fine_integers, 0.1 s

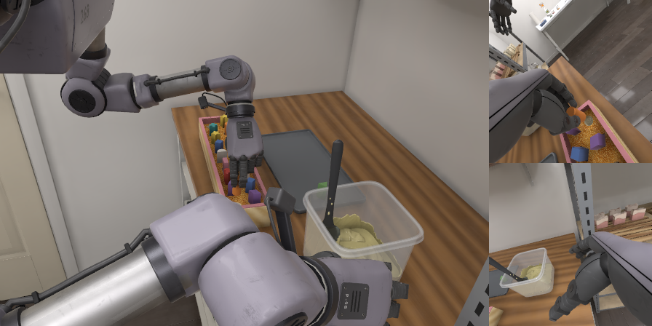R 393 -232 297, 4 73 -68, 99 -12 -7, 96, tips 15 -12 123, 26 105 124, 5 106 125, -16 106 122, -40 102 103. L 274 188 130, 1 1 -100, -11 99 1, 14, tips 15 -31 124, 22 -60 125, 5 -60 125, -12 -43 56, -28 -40 51. Base. Camera 255 -588 698, 4 83 -56, 100 -3 3
39299,-23208,29671,-18588,-15909,-7389,9600,1506,-1207,12306,2592,10543,12444,500,10633,12532,-1610,10619,12174,-3972,10203,10318,27408,18792,12981,-1676,31285,153,1403,1495,-3131,12431,2164,-6030,12468,500,-6039,12495,-1183,-4338,5559,-2770,-3989,5059,0,0,0

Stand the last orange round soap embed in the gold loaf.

39273,-23236,29700,-18590,-15911,-7384,9600,1499,-1201,12307,2592,10539,12445,500,10631,12533,-1610,10615,12175,-3972,10200,10320,27357,18659,11216,-1679,31240,393,0,1511,-3885,12230,2164,-5725,12371,500,-5471,12241,-1163,-4348,5561,-2748,-3997,5052,10,-2,-1
